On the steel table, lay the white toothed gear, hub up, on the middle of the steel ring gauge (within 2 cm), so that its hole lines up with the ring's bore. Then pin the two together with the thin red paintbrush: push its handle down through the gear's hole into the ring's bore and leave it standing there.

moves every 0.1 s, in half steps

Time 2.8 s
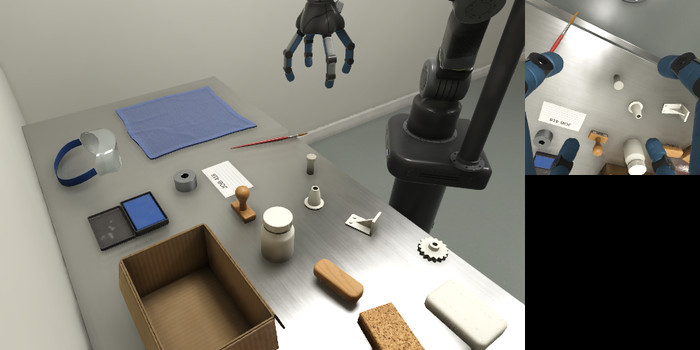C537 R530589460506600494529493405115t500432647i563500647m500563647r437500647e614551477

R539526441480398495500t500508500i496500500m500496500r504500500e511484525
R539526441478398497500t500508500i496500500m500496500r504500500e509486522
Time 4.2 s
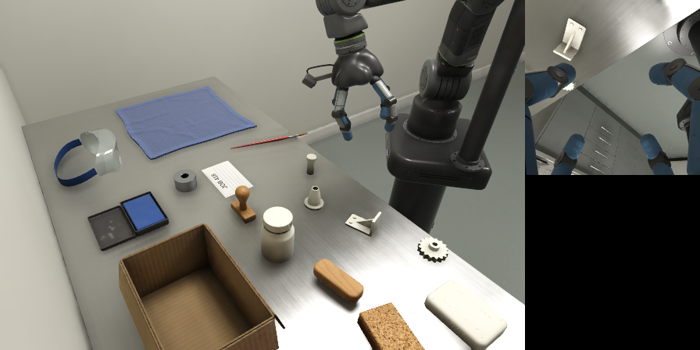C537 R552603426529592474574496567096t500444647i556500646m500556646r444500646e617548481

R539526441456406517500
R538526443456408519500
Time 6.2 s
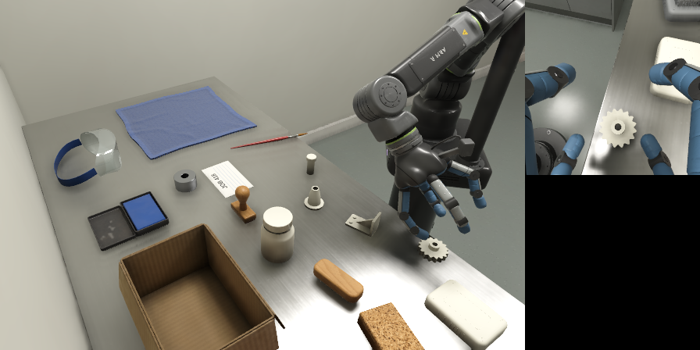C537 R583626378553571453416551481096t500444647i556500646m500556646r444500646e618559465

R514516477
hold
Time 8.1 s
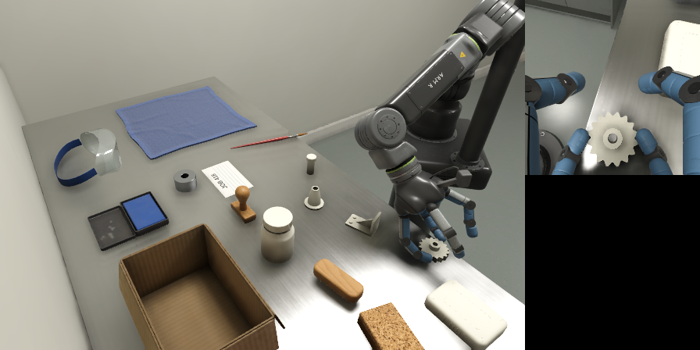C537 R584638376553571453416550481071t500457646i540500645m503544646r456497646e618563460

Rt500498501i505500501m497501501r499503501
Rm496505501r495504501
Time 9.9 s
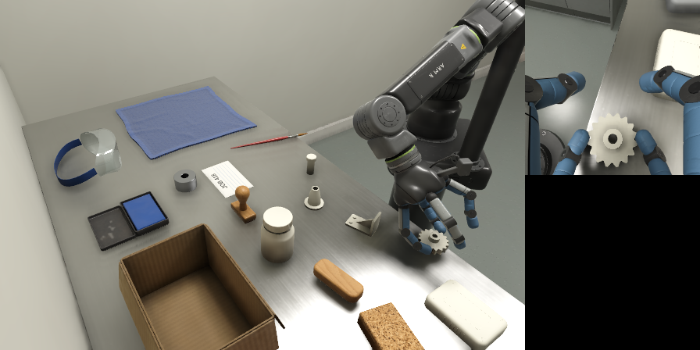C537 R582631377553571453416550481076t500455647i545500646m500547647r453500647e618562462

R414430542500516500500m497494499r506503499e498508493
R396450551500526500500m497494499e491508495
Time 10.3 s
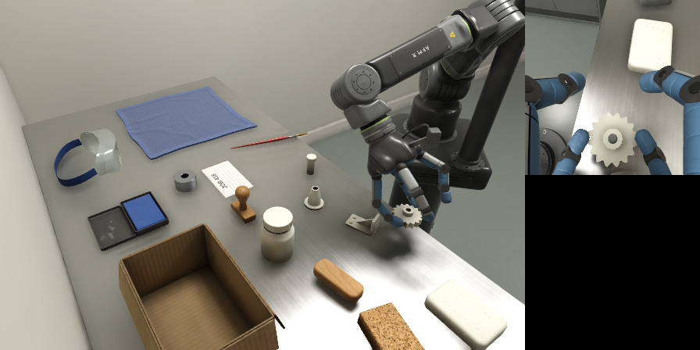C537 R567622384547571447414550491076t500455647i545500646m500547647r454499647e617562461

R371496562500548500500m497493498e472494514
R369498561500552500500m497492498e470494515
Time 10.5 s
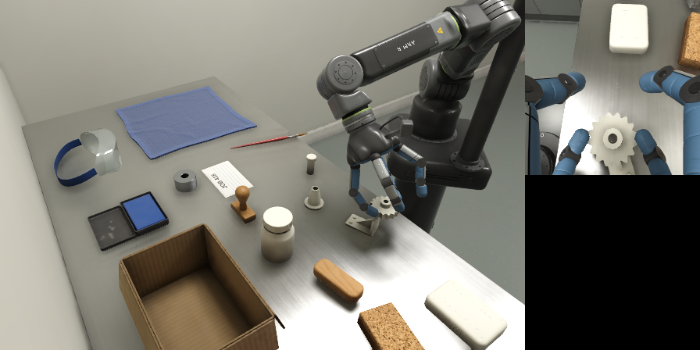C537 R557621389540571441413550502075t500455647i545500646m500546647r454499647e614562462

R369500561500552500500r507504498e468498512
R369500561500552500500e469500511
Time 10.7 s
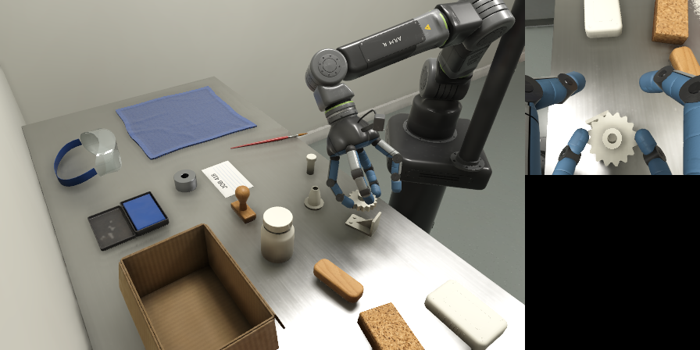C537 R546621393531571436415550514075t500455647i545500646m501545646r454499647e612561464

R369500561500552500500r507505498e468504508
R371500562500552500500r507505499e466506505
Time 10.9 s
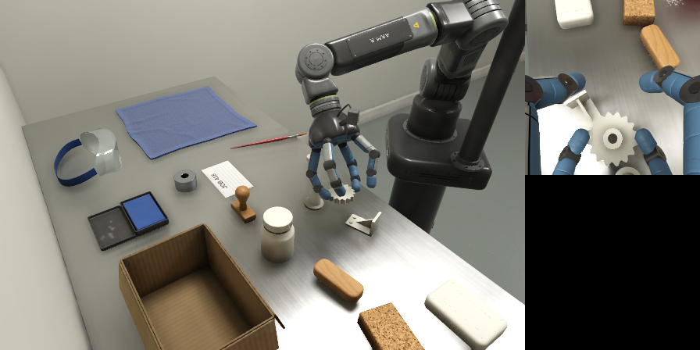C537 R536621398522571433418551526075t500455647i545500646m501545646r455499646e609562464

R371500562500552500500e465510505
R372500560500550500500r507506499e463512504
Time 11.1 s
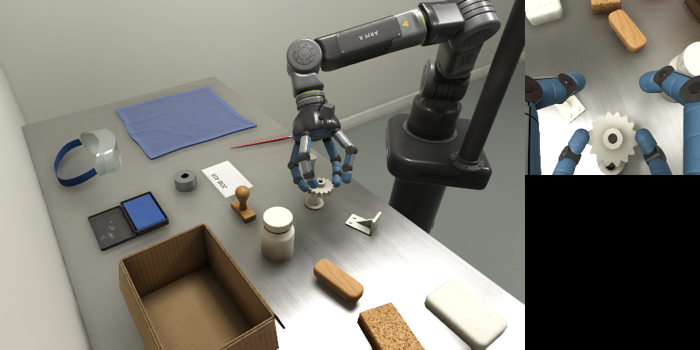C537 R525621403512571430422551538075t500455647i545500646m501545646r454499646e606562465

R369500561501550503500
R370500559501552503500m495493499
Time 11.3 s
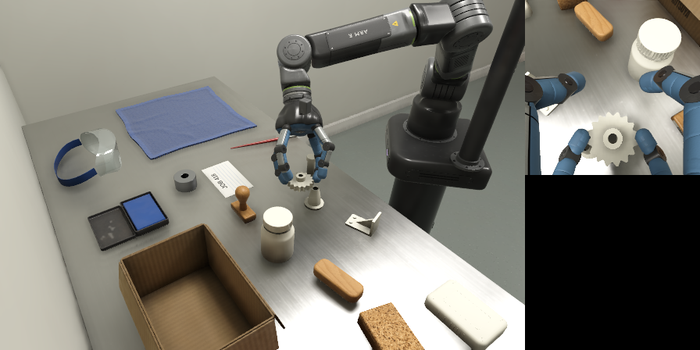C537 R515621408503571429428551548075t500455647i545500646m501545646r454499646e603564465

R370500559501552503500r508506499
R372500560500552500500
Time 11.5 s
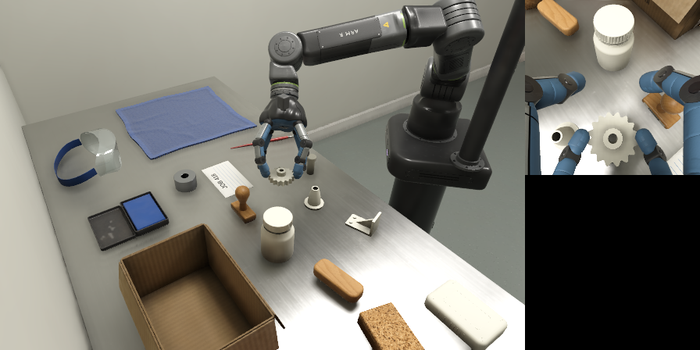C537 R504621413492571430436550558075t500455647i545500646m501546646r454499646e600566465

R372500560500552500500e450528504
R370500559500552500500e447530505
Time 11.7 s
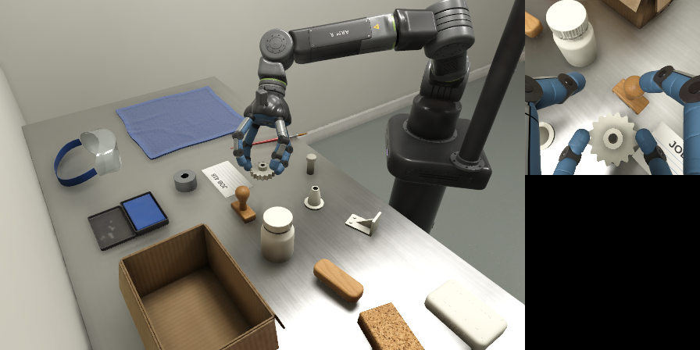C537 R493621418483571432445550567075t500455647i545500646m501546647r455500647e596568465

R370500559499552502500m494492499e447532507
R370500559499552502500e443538506
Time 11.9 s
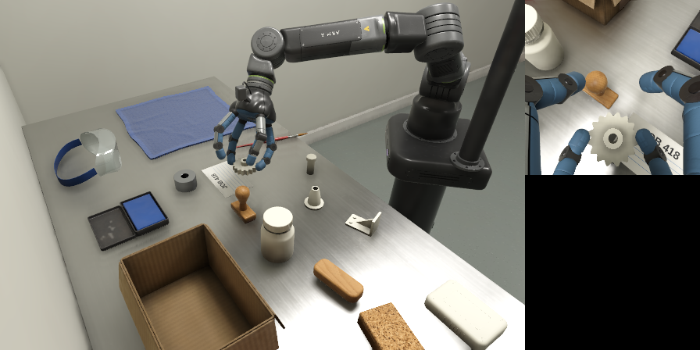C537 R483621423473571435455550574075t500455647i545500646m501546647r455500647e591571465

R372500558499550502500e442542508
R376500555499550502500m494491499e439546511
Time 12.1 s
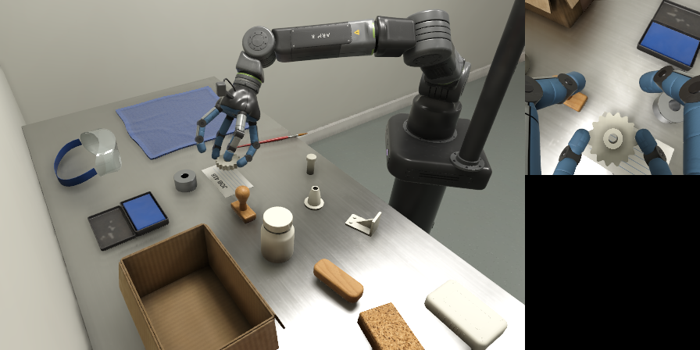C537 R472621428464571440465550579075t500455647i545500646m501546647r455500647e586574466

R393500548500542500500r508506499
R418500537500534500500
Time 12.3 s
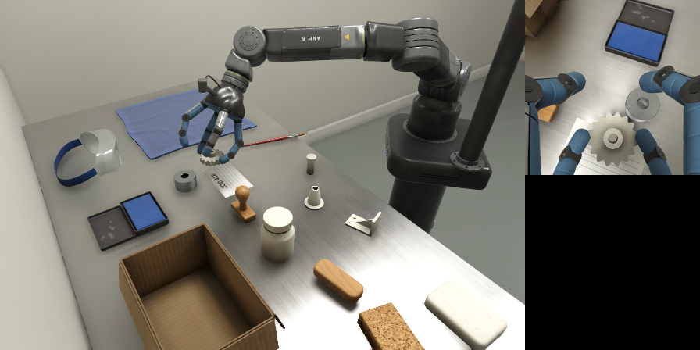C537 R463621432456571445476550583075t500455647i545500646m501546647r454500647e582578467

R445500524500522500500m494491498
Rr509507498
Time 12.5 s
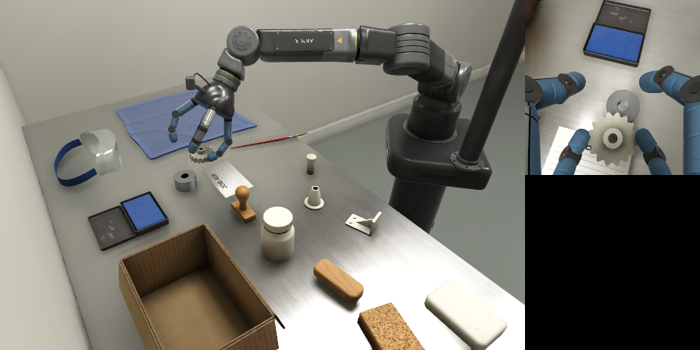C537 R457621435453571448482550585075t500455647i545500646m501546647r454500647e578580468

hold
hold
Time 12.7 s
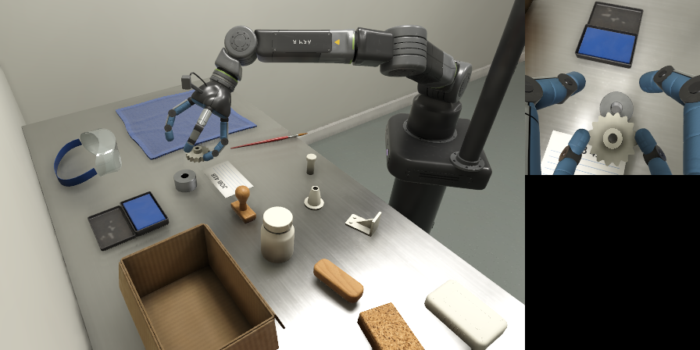C537 R456621435451571449484550585075t500455647i545500646m501546647r454500647e578581469

Rm493491498
Rr509507498
R500500500m493490498
R495504496r510507498
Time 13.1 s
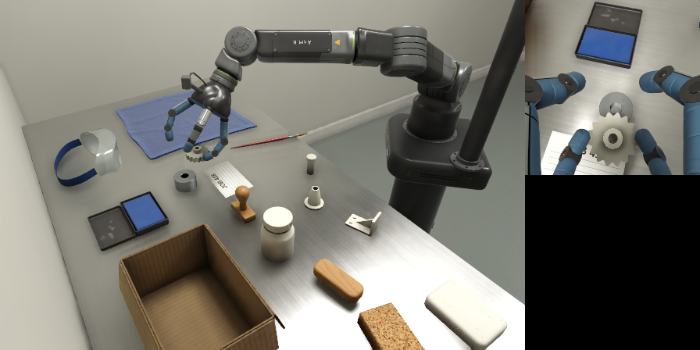C537 R456621435451571449484550585075t500455647i545500646m500546647r454500647e578581469

R487510489502500501500
R475520479
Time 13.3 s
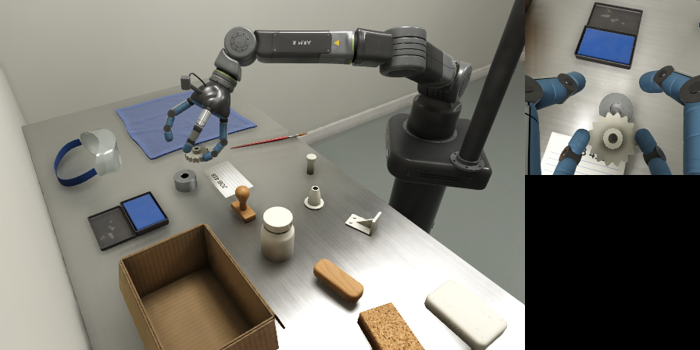C537 R455622435451571449484550585075t500455647i545500646m500546647r454500647e577582469

R465526471504500501500
R462532468
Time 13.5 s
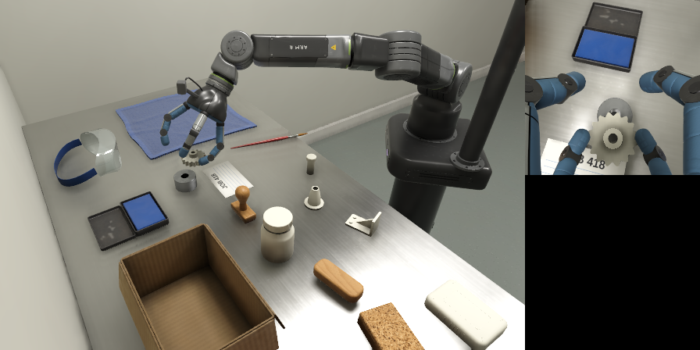C537 R452623433451571450484549586075t500455647i545500646m500546647r454500647e574585469

R464534469504500501500
R476534477
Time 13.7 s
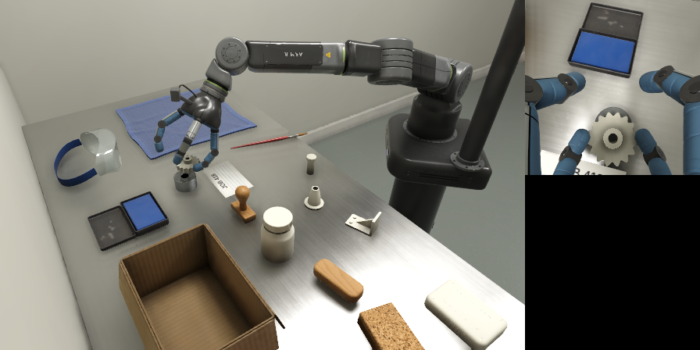C537 R449626430451572451484548586075t500455647i545500646m500546647r454500647e571589471

R486528487m493489497
R494522494
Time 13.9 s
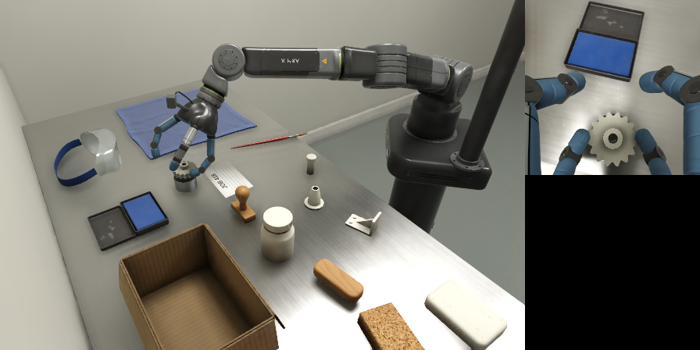C537 R448629429451572451484547587075t500455647i545500646m500546647r454500647e569591471

R496516499
Rm492490498
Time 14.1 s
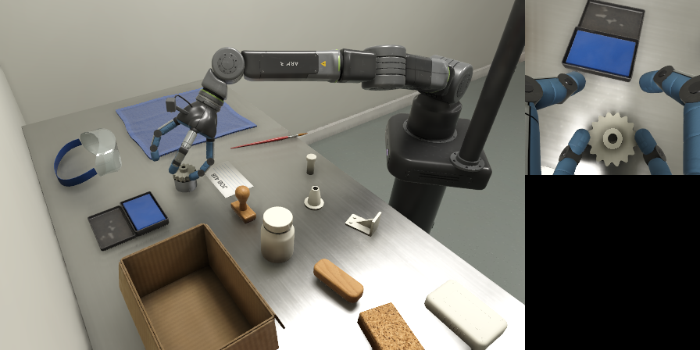C537 R447630428451572451484547587074t500455647i545500646m501545646r454500647e569592471

R498502499t500497500i503500500m492493498r508508498
R499498497r507508498
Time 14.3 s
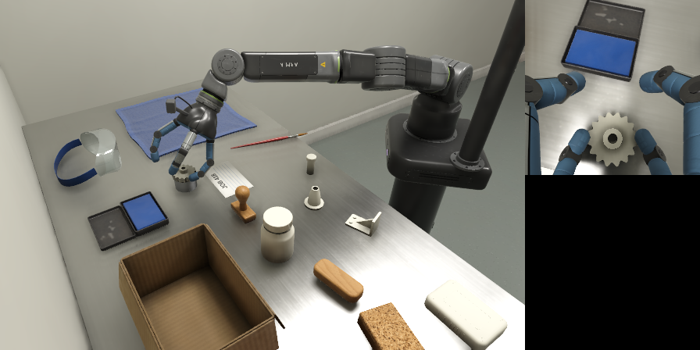C537 R447631429451572451484547586075t500455647i545500646m500545646r454500647e569592471

R497494497m492493498
R498494495t500495500i506500500m493497499r503507498
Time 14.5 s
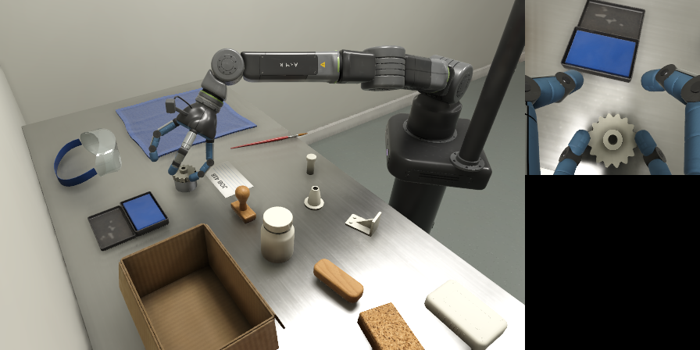C537 R447630428451572451484548586079t500452647i547500646m499547646r453501647e569592471

R496494494t500498500i503500500m494496499r504507498
R498494495t500493500i508500500m494502499r498506499
